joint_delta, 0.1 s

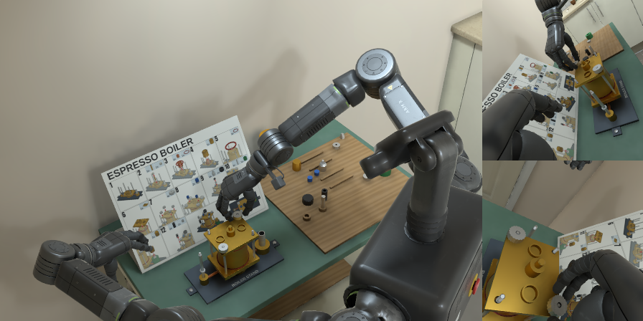R joints 113 38 -130 103 85 -24 22, 507 -112 155, 2 2 -100, 69 73 3, 26, tips 14 26 124, 24 68 125, 6 68 125, -10 40 65, -22 39 58. L joints 78 22 -45 31 103 -99 -88, 597 195 208, -4 -28 -96, 10 95 -28, 96, tips 15 12 123, 21 -106 124, 4 -106 125, -13 -107 122, -28 -104 102. Torso joints 291. Base. Camera -147 727 1281, 45 -60 -66, -83 -56 -6

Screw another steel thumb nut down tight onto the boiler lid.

R426531600453677441191499t500500500i500499500m500500500r500500500l501500501 L499499500498500500498500 T501 B500500500
